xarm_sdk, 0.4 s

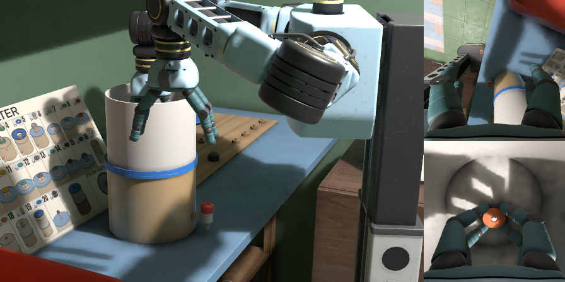R 411 39 219, 0 -1 -100, -97 -26 0, 17, tips 19 -17 131, 19 16 131, -19 17 131, -19 -18 130. L 329 285 296, 0 0 -100, 100 -5 0, 112, tips 18 66 131, 19 -66 131, -19 -66 131, -19 66 131. Base. Camera 182 1366 640, 7 -95 -31, -100 -8 1
right.set_servo_cartesian([411.5, 39.5, 218.6, 179.8, -0.5, -74.8])
right.set_gripper_position(126)
right.move_thumb(18.7, -16.6, 130.8)
right.move_index(18.6, 16.2, 130.6)
right.move_middle(-18.6, 17.2, 130.6)
right.move_ring(-18.6, -18.0, 130.3)
left.set_servo_cartesian([329.5, 285.1, 296.5, -179.8, 0.3, 86.9])
left.set_gripper_position(850)
left.move_thumb(18.3, 65.9, 130.7)
left.move_index(18.6, -66.2, 131.0)
left.move_middle(-18.6, -66.2, 131.1)
left.move_ring(-18.6, 65.9, 131.2)
base.move(0.0, 0.0, 0.0)

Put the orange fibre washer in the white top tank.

right.set_servo_cartesian([411.4, 39.5, 215.8, 179.9, -0.4, -74.8])
right.set_gripper_position(219)
right.move_thumb(18.8, -24.0, 131.0)
right.move_index(18.6, 23.8, 130.9)
right.move_middle(-18.6, 23.6, 130.4)
right.move_ring(-18.6, -25.6, 130.5)
left.set_servo_cartesian([329.5, 284.9, 296.5, -179.8, 0.2, 86.9])
left.move_index(18.6, -66.6, 131.1)
left.move_middle(-18.6, -65.9, 131.2)
left.move_ring(-18.6, 66.2, 131.5)
base.move(0.1, 0.0, 0.0)
